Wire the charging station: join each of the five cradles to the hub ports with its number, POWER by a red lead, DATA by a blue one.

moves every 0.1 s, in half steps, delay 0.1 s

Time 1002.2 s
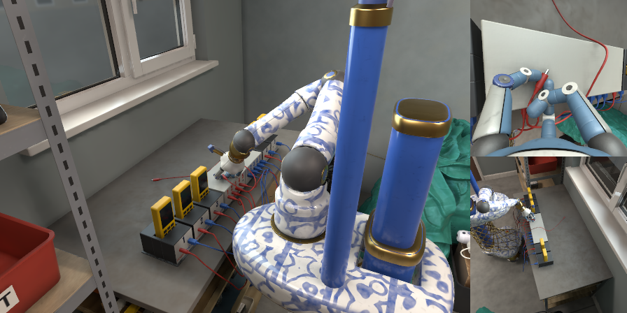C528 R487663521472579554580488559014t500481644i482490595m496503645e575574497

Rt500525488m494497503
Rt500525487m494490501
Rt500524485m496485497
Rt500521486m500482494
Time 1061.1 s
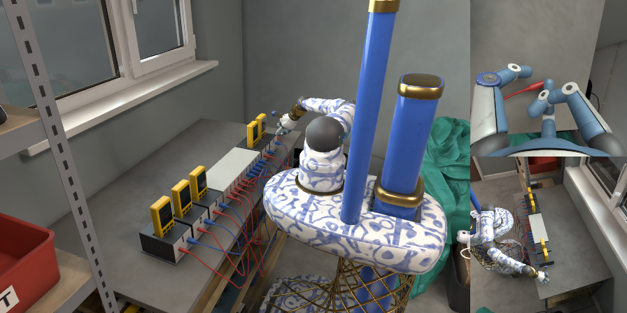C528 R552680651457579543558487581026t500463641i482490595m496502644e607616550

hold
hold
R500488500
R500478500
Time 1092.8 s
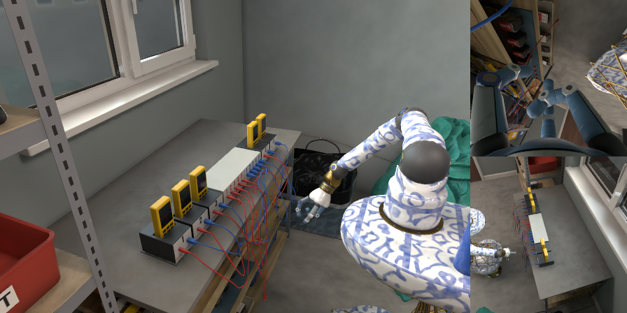C528 R567725523451584477558512419027t500462642i482490595m496502645e644614512

R488520486485512492500
R492510494492506497500
hold
hold
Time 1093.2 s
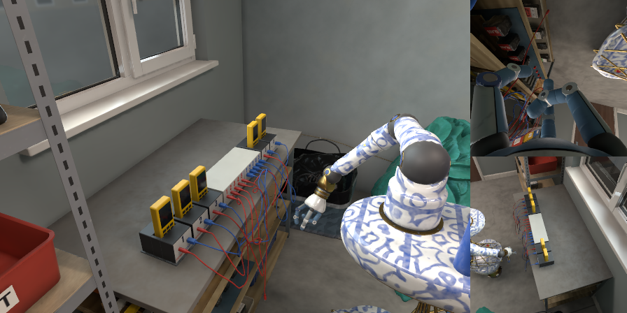C528 R565729520453584472552500415027t500462642i482490595m496502645e642617513

hold
R500500500
R502504499
R502512499e500510500
R500520500e498518501
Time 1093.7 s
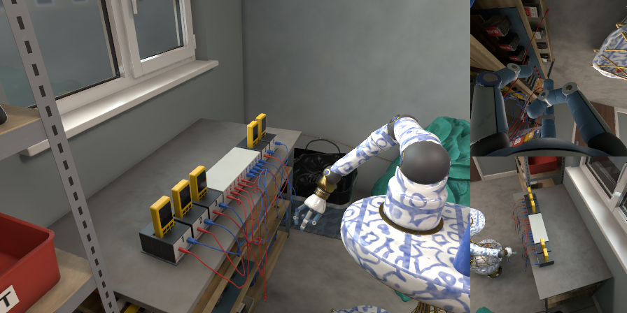C528 R565731520453584472552500415027t500462642i482490595m496502645e642618513

R498524501e500526500
R500530500e500532500
R500538500e500538500
R500544500e500544500
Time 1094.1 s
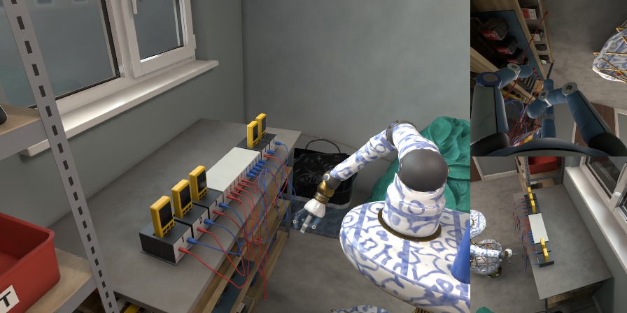C528 R565738520453584472552500415027t500462642i482490595m496502645e642625513

R500546500e500546500
R500552500e499552498
R500546500e499546498
R500536500e500534500
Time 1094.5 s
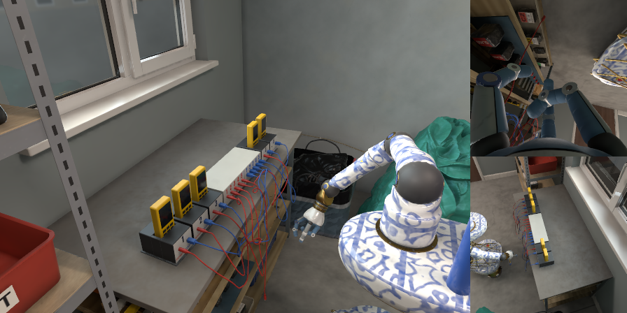C528 R565748520453584472552500415027t500462642i482490595m496502645e642636513

R500538500e500538500
R500538500e500538500
R500534500e500534500
R500534500e500534500
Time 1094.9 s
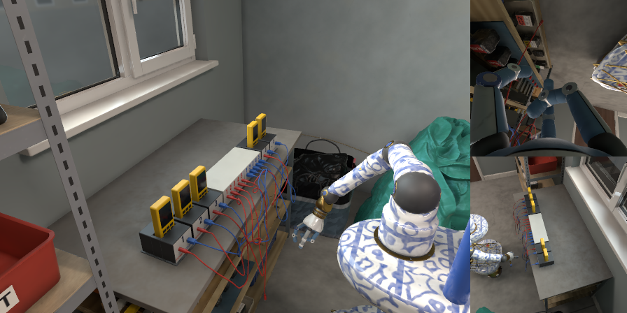C528 R565756520453584472552500415027t500462642i482490595m496502645e642644513

R500536500e500536500
R500536500e500536500
R500532500e500532500
R500530500e500530500
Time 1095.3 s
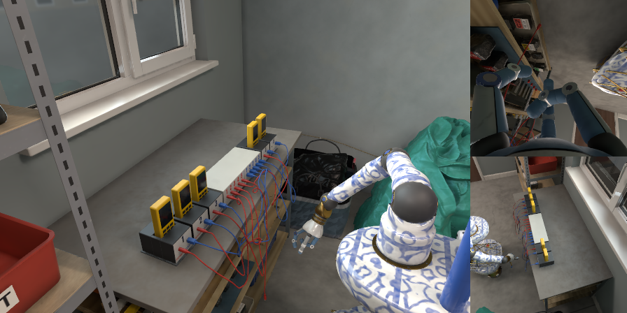C528 R565764520453584472552500415027t500462642i482490595m496502645e642651513

R500530500e500530500
R500530500e500530500
R500530500e500530500
R500530500e500530500
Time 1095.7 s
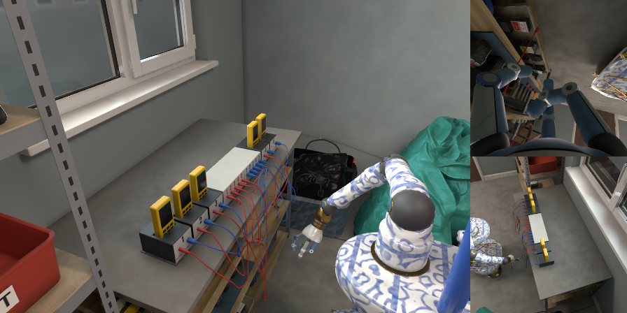C528 R565771520453584472552500415027t500462642i482490595m496502645e642658513

R500530500e500532500
R500532500e500532500
R500532500e500532500
R500530500e500530500
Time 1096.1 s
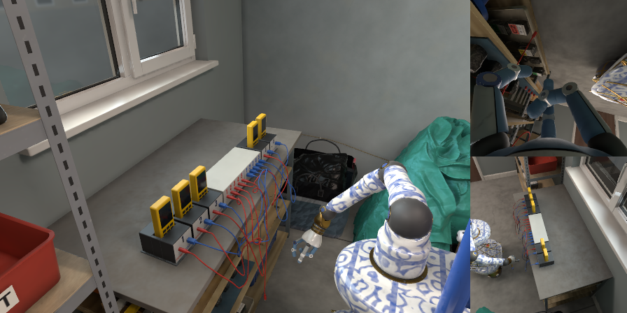C528 R565778520453584472552500415027t500462642i482490595m496502645e642665513

R500530500e500530500
R500532500e500532500
R500532500e500532500
R500530500e500530500
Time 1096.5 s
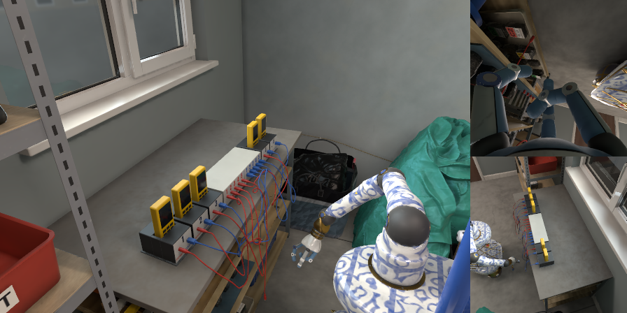C528 R565785520453584472552500415027t500462642i482490595m496502645e642672513

R500530500e500530500
R500530500e500530500
R500530500e500530500
R500530500e500530500
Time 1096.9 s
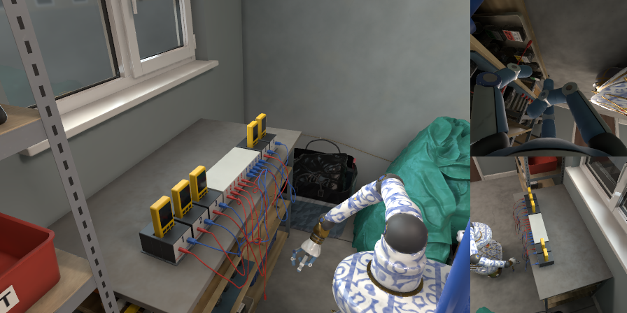C528 R565791520453584472552500415027t500462642i482490595m496502645e642679513

R500530500e500530500
R500530500e500530500
R500530500e500530500
R500528500e501530502
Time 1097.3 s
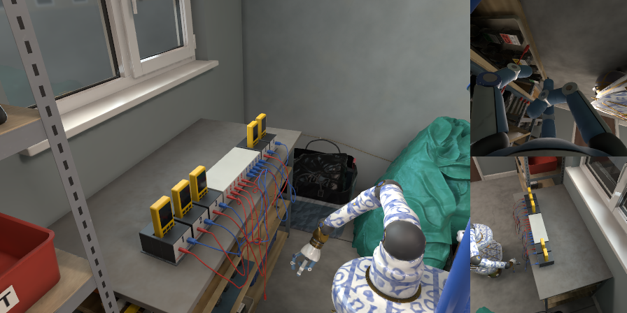C528 R565798520453584472552500415027t500462642i482490595m496502645e642685513

R500534500e501534502
R500542500e500542500
R500540500e500540500
R500540500e500540500
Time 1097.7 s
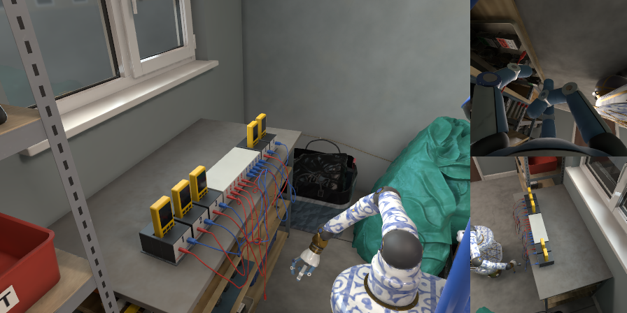C528 R565806520453584472552500415027t500462642i482490595m496502645e642694513

R500542500e500542500
R500542500e500542500
R500542500e500542500
R500542500e500542500
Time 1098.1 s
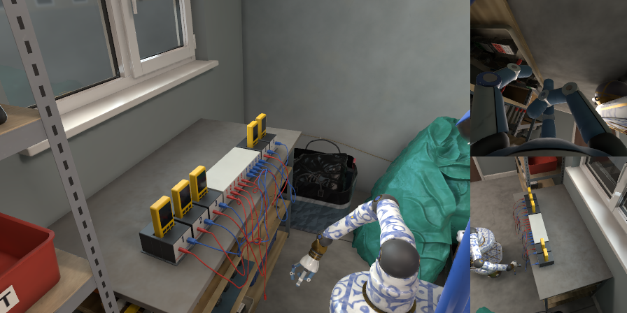C528 R565816520453584472552500415027t500462642i482490595m496502645e642703513

R500540500e500542500
R500538500e500538500
R500536500e500536500
R500532500e501534502
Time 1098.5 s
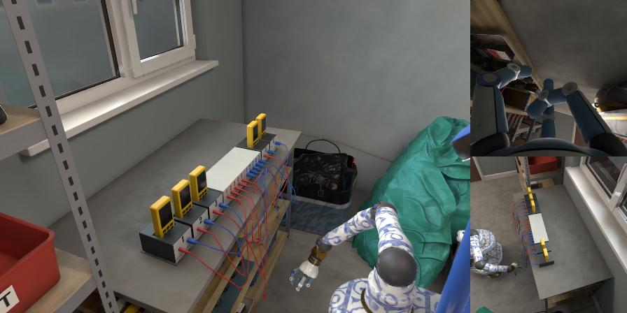C528 R565824520453584472552500415027t500462642i482490595m496502645e642711513

R500526500e503530500
R500520500e503522500
R500514500e498514501
R500508500e500508500
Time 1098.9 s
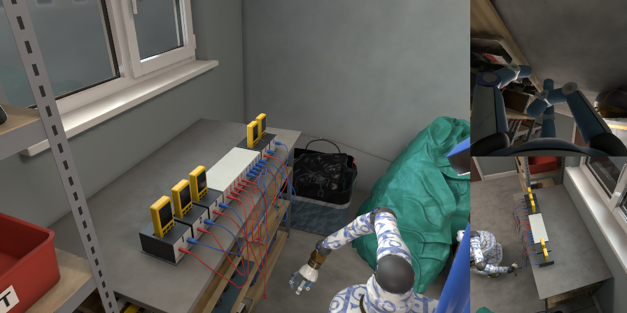C528 R565829520453584472552500415027t500462642i482490595m496502645e642716513

Re502504499
hold
hold
hold
R497500500
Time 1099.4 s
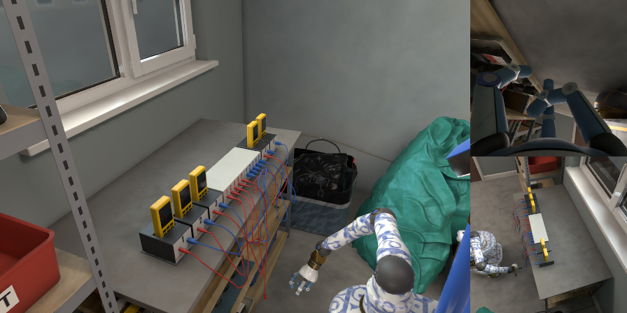C528 R565829520453584472552500415027t500462642i482490595m496502645e642717513

R480502499500502500500
R461506497
R444508496498502501500
R432508495498502501500
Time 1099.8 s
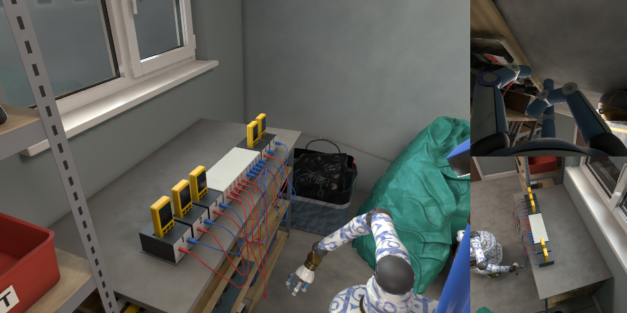C528 R557830519452583472551500414027t500462642i482490595m496502645e636718514

R431508496498504501500
R434508496498504501500
R446506496
R461504497500502503500
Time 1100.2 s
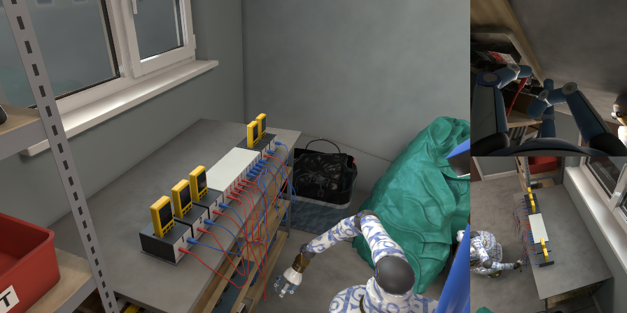C528 R543832519452583472550499413027t500462642i482490595m496502645e625722515

R473504499
R480502499
R489500499
hold
